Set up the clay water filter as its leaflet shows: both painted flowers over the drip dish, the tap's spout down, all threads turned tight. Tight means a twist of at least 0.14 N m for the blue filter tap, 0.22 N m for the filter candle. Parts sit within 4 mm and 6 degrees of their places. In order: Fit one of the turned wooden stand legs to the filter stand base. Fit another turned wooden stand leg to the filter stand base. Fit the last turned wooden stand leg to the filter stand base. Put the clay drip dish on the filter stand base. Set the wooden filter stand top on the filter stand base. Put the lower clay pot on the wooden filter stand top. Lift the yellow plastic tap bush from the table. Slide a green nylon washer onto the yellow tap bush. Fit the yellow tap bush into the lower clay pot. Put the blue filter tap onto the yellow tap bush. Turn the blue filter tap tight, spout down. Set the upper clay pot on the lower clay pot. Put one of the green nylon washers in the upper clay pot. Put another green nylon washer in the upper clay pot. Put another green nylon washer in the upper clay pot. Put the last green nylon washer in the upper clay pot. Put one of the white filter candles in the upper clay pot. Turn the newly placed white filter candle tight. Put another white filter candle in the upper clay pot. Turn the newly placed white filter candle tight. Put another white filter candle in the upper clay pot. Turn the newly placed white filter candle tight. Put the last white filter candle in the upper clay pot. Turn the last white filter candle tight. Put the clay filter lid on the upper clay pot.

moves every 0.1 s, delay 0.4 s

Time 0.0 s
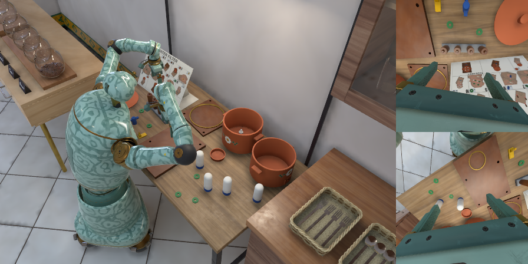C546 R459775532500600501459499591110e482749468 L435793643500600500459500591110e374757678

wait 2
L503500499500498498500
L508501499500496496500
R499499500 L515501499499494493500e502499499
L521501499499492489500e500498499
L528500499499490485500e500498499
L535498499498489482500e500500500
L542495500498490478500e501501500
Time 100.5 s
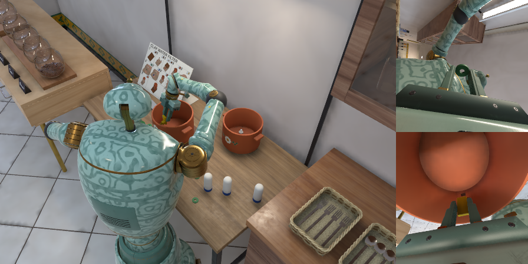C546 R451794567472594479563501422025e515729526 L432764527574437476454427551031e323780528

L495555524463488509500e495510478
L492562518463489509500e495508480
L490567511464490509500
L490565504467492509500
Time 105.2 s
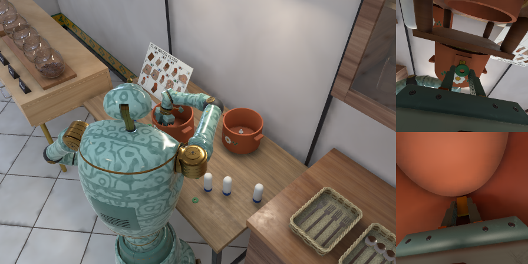C546 R443813561472594479563501422025e512740527 L434818552577488563436499577031e326796510

hold
hold
hold
hold
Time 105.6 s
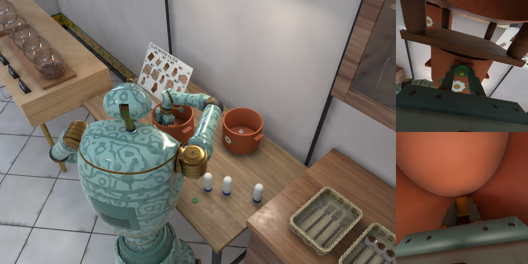C546 R443813561472594479563501422025e512740527 L438818555577488563436499577031e329798512

L499500500500500500513
hold
hold
hold
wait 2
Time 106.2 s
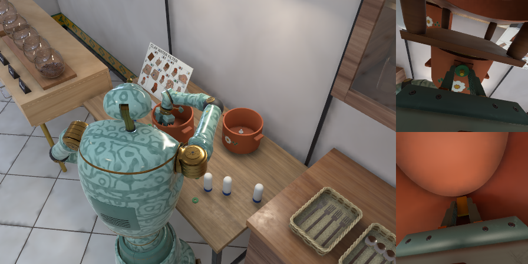C546 R443813561472594479563501422025e512740527 L438818555577488563436499577044e329798512

hold
L488499489
L474499480501500501500
L459501476502500503500
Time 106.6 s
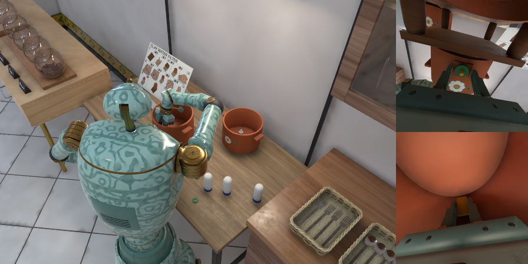C546 R443813561472594479563501422025e512740527 L438818555577488563436499577044e329798512

L449502482503499506500
L446503500505499511500
L448505520506499514500
L452506535507500516500
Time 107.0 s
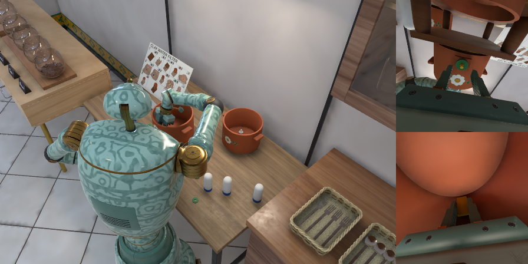C546 R443813561472594479563501422025e512740527 L428818549577490563436497577044e321792509

L457506544508500517500
L464506550509500518500
L471506554508501518500
L481506557508501518500
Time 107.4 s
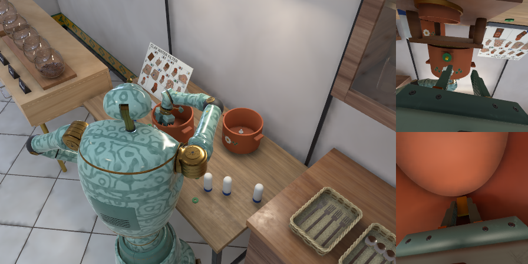C546 R443813561472594479563501422025e512740527 L406820554578500563438479576044e308774509

L492506560508501519500
L503506560508502518500e514508522
L510505560507503518500
L514505560507504519500
